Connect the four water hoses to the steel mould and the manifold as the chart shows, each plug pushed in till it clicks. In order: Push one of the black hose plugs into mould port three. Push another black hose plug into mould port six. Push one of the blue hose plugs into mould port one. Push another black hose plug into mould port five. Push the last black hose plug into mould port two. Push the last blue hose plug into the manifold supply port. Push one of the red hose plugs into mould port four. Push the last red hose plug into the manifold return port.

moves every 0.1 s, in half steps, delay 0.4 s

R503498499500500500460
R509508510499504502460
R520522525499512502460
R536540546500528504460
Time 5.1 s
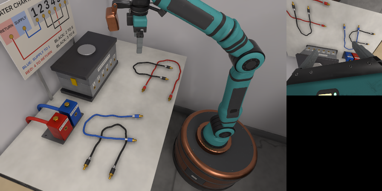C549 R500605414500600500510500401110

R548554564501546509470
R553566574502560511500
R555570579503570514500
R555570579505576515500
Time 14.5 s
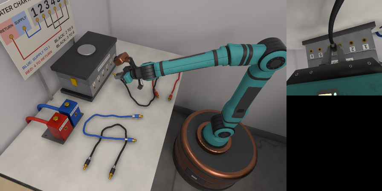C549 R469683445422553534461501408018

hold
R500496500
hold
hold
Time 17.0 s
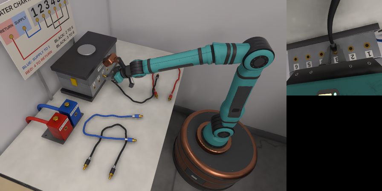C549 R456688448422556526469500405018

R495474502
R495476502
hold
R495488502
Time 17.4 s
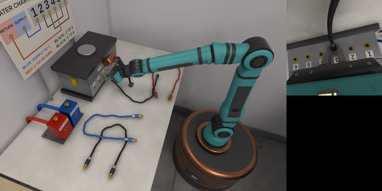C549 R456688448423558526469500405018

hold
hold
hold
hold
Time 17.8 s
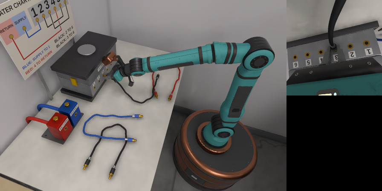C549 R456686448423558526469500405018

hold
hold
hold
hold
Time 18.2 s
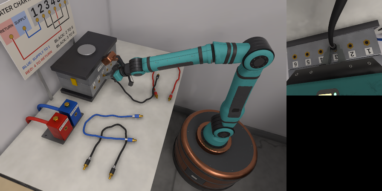C549 R455685448422557526469500405018

hold
R499490502502500507500
R499488502503500510500
R497486503505498510500
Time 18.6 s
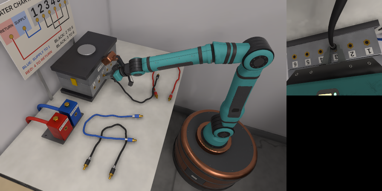C549 R455685448422557526469500405018

R492486503
R487488506
R483490506500500504500
R477492508
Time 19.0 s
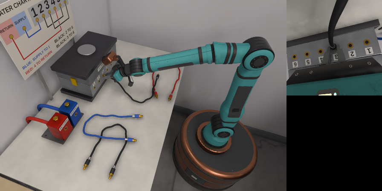C549 R455685448421555526469500405018

R476494508
R477494508
R487496506
R494496504
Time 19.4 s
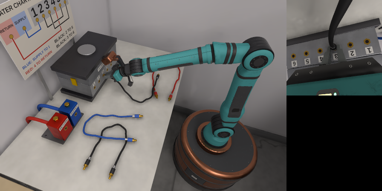C549 R454685448420555526469500405018

R502496501
hold
R503496499
hold
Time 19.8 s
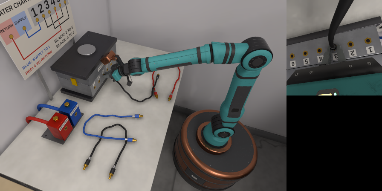C549 R453684448421555526469500405018

hold
hold
R502496501499500502515
hold
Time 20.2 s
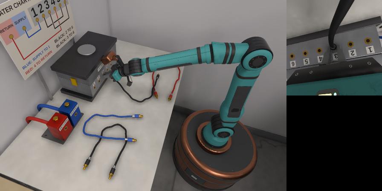C549 R453684448420554526469500405018

hold
hold
R507484498
R519464497
R543444500501506498500
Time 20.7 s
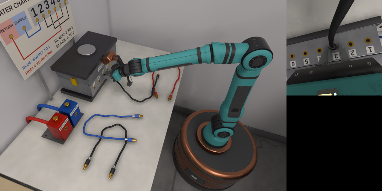C549 R453684449420553526469500405033

R574436508498520495500
R604446519495536490500
R627462533492552486500
R637478539489564483500
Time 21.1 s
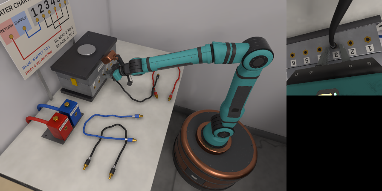C549 R454683449419553526469500405033

R642490543488572480500
R640498542484578481500
R639504539483578483500
R638504537481580484500
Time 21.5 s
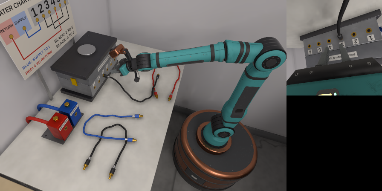C549 R469674451427557538454499411033

R637504534480578486500
R638506532478578489500
R638510531478578491500
R637522530477576493500
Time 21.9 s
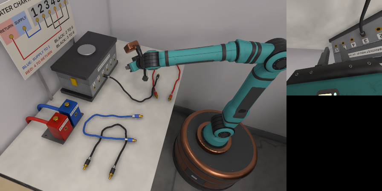C549 R492673459454568557421499438033

R629536527478572496500
R610554522480564496500
R580566514484554498500
R549568506487540499500
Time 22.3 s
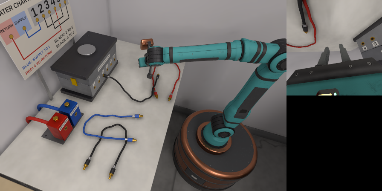C549 R515674464485577562402498478033

R525562503492526499500
R511544500
R504524500498506499500
hold
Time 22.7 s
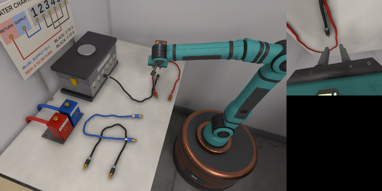C549 R534682468508584553401499516033

R503500499
hold
hold
R503504499510500497500
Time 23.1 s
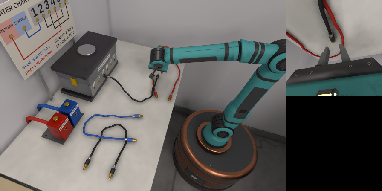C549 R536691469514586549404500527033

R503512499521500495500
R503520499532500491500
R504524500539500489500
R503526499534498490500
R503526499526498493500
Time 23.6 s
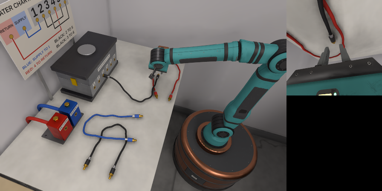C549 R536691469514586549404500528033

R503528499517498496500
R504530500
R503522499
hold
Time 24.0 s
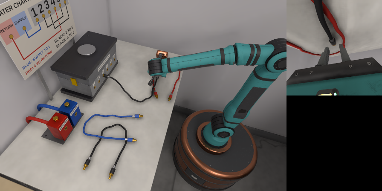C549 R537696469519574565404500528033

hold
hold
R503500499500500500467
hold
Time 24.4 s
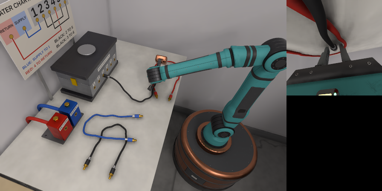C549 R537700469520568570404500527033

hold
hold
R499486502499498502500
R497462501499492502500
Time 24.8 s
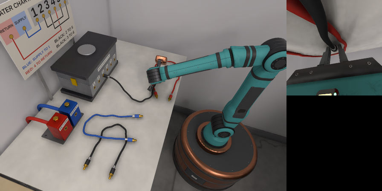C549 R537701469520568571404500527018

R487430506502478501500
R470404510504456500500
R444398517506438500500
R420410524508424501500
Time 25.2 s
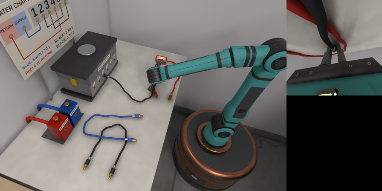C549 R537700469519568571404500526018

R401434528510418502500
R390456530511416504500
R388474529510416506500
R386486528508416507500
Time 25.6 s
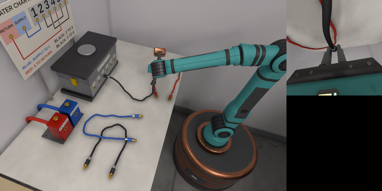C549 R531686471501567574400500501018

R389492525508418507500
R392498522505422509500
R402500520505428509500
R421502516503444508500
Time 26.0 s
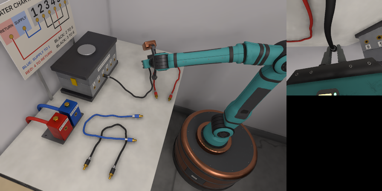C549 R512679476466563570411501455018

R438502515503458508500
R453506511502468507500
R457508511502470505500
R458508509502472505500
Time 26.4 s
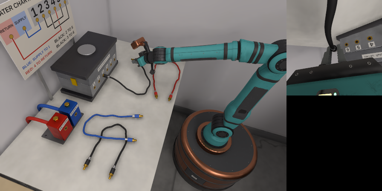C549 R494679479437560550438500421018

R457514511503474503500
R454526512501478503500
R452532513501480503500
R452526513
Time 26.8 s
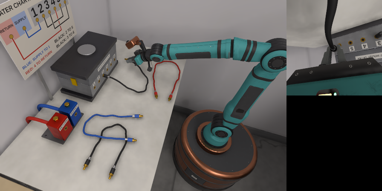C549 R485681481427557537455500411018

R457514511
R474504507
R489498502
hold
